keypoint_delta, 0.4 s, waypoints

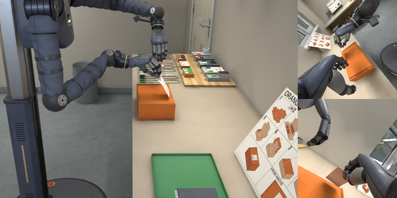R 48 476 1383, 68 74 0, 74 -68 1, 0, tips 16 41 124, 22 52 125, 4 51 124, -12 50 121, -27 50 109. L 41 453 1570, -1 100 5, -11 -5 99, 65, tips 15 -7 124, 21 -87 125, 4 -87 126, -13 -88 122, -28 -89 109. Base. Camera 1505, 1 40 92, 100 -3 0

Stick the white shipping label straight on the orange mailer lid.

R487512525514489501512486501t502509497i499493497m501495497l500500500 L500500500500500504501501495t500500500i500500500m500500500r500500500l501500500 B500500500
